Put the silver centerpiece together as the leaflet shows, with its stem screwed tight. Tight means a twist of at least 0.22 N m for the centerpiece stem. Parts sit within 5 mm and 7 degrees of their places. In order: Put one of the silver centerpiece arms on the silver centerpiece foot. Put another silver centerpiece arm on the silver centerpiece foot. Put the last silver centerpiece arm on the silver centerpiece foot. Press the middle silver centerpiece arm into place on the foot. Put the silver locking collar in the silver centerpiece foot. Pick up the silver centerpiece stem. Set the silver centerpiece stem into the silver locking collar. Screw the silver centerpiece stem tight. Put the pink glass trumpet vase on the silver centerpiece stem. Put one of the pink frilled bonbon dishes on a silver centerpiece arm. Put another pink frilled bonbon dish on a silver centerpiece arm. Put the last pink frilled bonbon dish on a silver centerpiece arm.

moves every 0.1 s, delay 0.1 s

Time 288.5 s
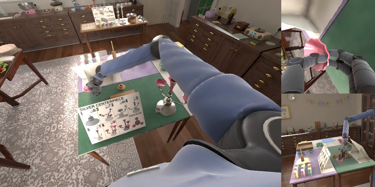C550 R388693426449581530570559460000t500488658i515507660m485507660e524571393 E476549

R527449485e551464509
R529448484500499499500
R532449483500498499500
R534449482499498499500
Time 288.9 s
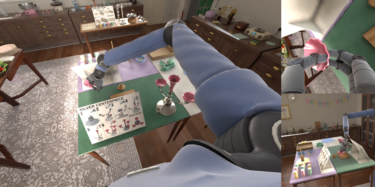C550 R401671420449581529571559461000t500488658i515507660m485507660e540555395 E476549

R537451481e558466499
R539453479499498498500
R541456478
R544459477499498498500
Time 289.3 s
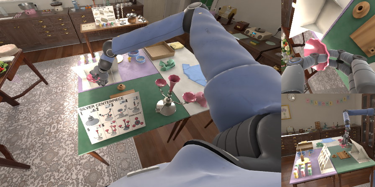C550 R419649412449582528572558462000t500488658i515507660m485507660e559540394 E476549

R546463476499498498500e569478486
R549466475499498498500e573479482
R551472473499498498500e575486479
R552476472498498498500e579492475
